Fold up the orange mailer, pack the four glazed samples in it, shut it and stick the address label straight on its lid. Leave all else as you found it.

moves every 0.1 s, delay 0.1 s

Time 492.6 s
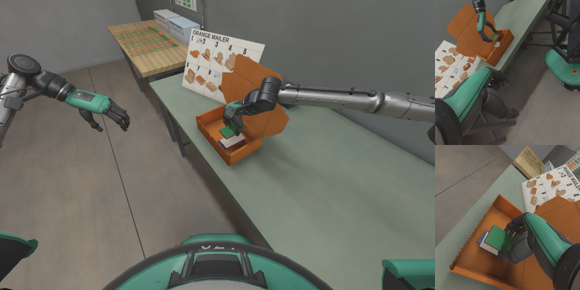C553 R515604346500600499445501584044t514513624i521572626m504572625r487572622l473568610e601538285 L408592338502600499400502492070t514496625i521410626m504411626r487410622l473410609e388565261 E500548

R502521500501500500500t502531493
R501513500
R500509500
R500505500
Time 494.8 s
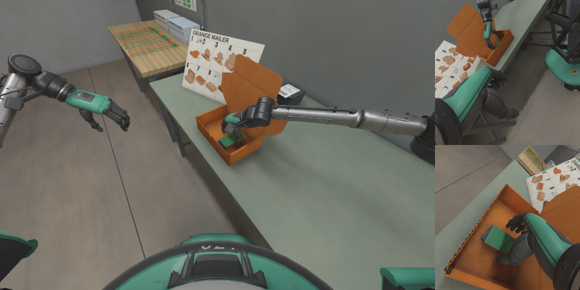C553 R515615347500600500445500584071t515504624i521589626m504589626r487590622l473587610e600543285 L408592338502600499400502492070t514496625i521410626m504411626r487410622l473410609e388565261 E500548

hold
hold
Rl500501500
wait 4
R500500499
hold
hold
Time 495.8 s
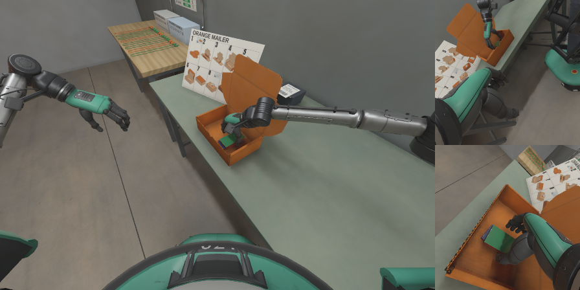C553 R515616347500600500445500584070t515504624i521589626m504589626r487590622l472592608e600543285 L408592338502600499400502492070t514496625i521410626m504411626r487410622l473410609e388565261 E500548

hold
R500497500 L500497500
R500489500e501505494 L500489500e503494501
R499480500e501506490 L500480499e505486501
R500474500e499501489 L500474499501500500500e505480501
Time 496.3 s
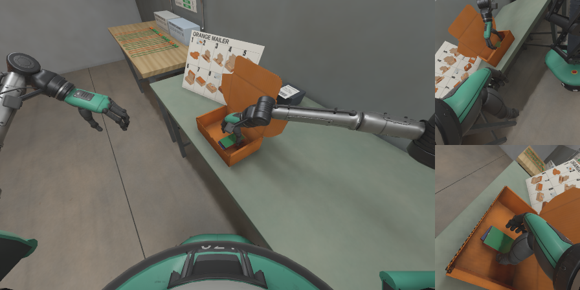C552 R515614347500600500445500584070t515504624i521589626m504589626r487590622l472592608e600546285 L408591339502600499400502492070t514496625i521410626m504411626r487410622l473410609e388567261 E500548

R500475499e498498490 L500475499e505479501
R500477499e498495491 L501477500e505479501
R500483500e497493492 L500483500e504480500
R500492501e497494494 L500492500499500500500e503485499
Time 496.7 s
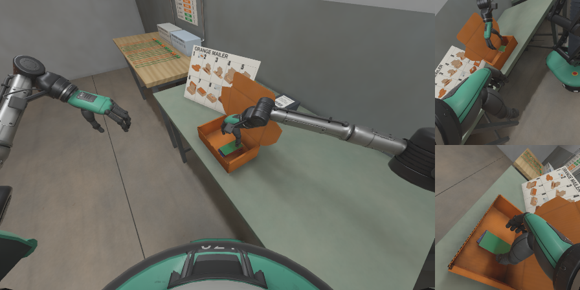C551 R515614350500600500445500584070t515504624i521589626m504589626r487590622l472592608e599556284 L408591342502600500400502492070t514496625i521410626m504411626r487410622l473410609e390568265 E500548

R500499500 L500499500
R500501499 L500501500
R500499500 L500499500
R500495501e500498499 L500495501e500497501
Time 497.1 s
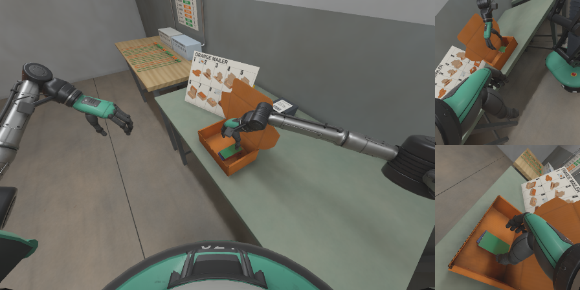C550 R515617351500600500445500584070t515504624i521589626m504589626r487590622l472592608e598558283 L408594342502600499400502492070t514496625i521410626m504411626r487410622l473410609e391568266 E500548

R500495500e500498498 L500495500e501495500
R500495499e499497498 L500495499e501495500
R500495499 L500496499e501496500
R500495500 L500495500e500495500
